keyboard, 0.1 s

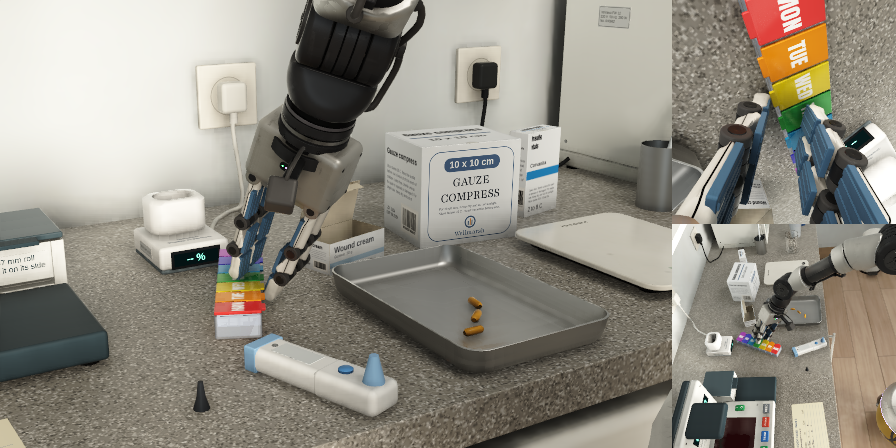R -70 282 821, -31 88 36, -84 -43 33, 28. Camera 323, 0 29 96, 100 1 0

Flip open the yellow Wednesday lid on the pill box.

> x8
